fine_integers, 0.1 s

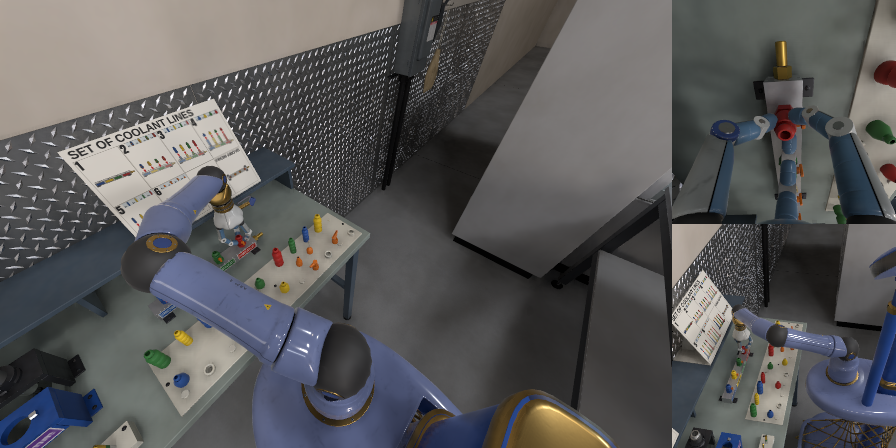R 597 -108 65, 0 1 -100, -84 55 1, 19, tips 0 -17 146, 20 3 146, -9 13 144. Base. Camera -9 90 730, 43 -52 -74, -77 -64 0
59651,-10844,6537,-14921,27612,125,1874,0,-1685,14564,1956,309,14557,-882,1269,14428,0,0,0

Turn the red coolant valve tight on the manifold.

59579,-10896,6513,-14802,27695,190,477,0,-1188,14365,1052,215,14258,-490,660,14229,-2,4,3
